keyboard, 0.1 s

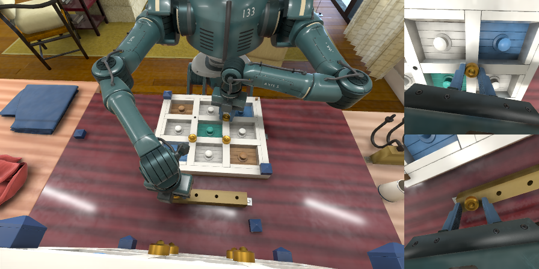R -89 540 142, 1 100 1, 98 -1 -19, 45. L 81 544 426, 0 100 0, 96 0 -27, 29. Base. Camera 599, -2 84 54, 100 2 0

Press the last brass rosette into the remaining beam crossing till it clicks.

L> x29
